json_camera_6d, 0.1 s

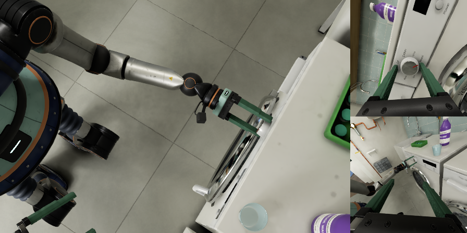R -200 208 744, 75 -44 49, 42 89 17, 80. L 239 25 975, 85 51 -14, -21 56 80, 61. Camera 1726, 0 -26 -97
{"right": {"position": [-0.200, 0.208, 0.744], "rotation": [0.514, -0.078, -0.854, 0.418, 0.893, 0.169], "gripper": 0.080}, "left": {"position": [0.239, 0.025, 0.975], "rotation": [-0.482, 0.652, -0.585, -0.209, 0.563, 0.800], "gripper": 0.061}}

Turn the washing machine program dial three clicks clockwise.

{"right": {"position": [-0.199, 0.208, 0.744], "rotation": [0.514, -0.078, -0.854, 0.417, 0.893, 0.170], "gripper": 0.080}, "left": {"position": [0.238, 0.025, 0.977], "rotation": [-0.482, 0.651, -0.587, -0.217, 0.560, 0.799], "gripper": 0.066}}
